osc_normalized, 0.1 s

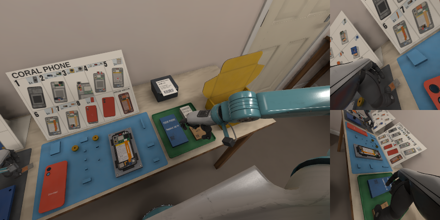R 335 -238 101, -4 -1 -100, 81 58 -3, 40, tips 15 9 116, 15 85 117, 6 44 74. L 498 410 25, 2 1 -100, -97 -24 -2, 14, tips 17 -26 106, 17 -68 107, 6 -44 74. Base. Head -23 52. Camera 127 -29 587, 57 -24 -78, -39 -92 0

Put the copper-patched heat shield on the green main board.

[0.000, 0.000, 0.000, 0.000, 0.000, 0.000, 0.16, 0.000, 0.000, 0.000, 0.000, 0.000, 0.000, 0.000, 0.000, 0.000, -0.002, -0.002, -0.055, 0.000, 0.000, 0.000, 0.70, 0.000, 0.000, 0.000, 0.000, 0.000, 0.000, 0.000, 0.000, 0.000, 0.000, 0.000, 0.000, 0.000, 0.000]
